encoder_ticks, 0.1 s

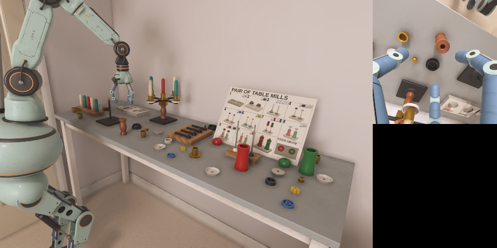R joints 27 9 118 5 46 -117, 345 -177 193, 0 0 -100, 5 100 0, 77, tips 0 -52 146, 38 22 147, -38 22 147. Torso joints 266. Base. Camera -347 -1141 475, 74 59 -33, 63 -78 3
2352,2145,3395,2105,2569,714,77,0,-52,146,38,22,147,-38,22,147,266,0,0,2048

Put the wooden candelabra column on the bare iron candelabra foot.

2338,2162,3422,2107,2525,736,66,0,-41,146,35,20,147,-36,20,147,266,0,0,2048
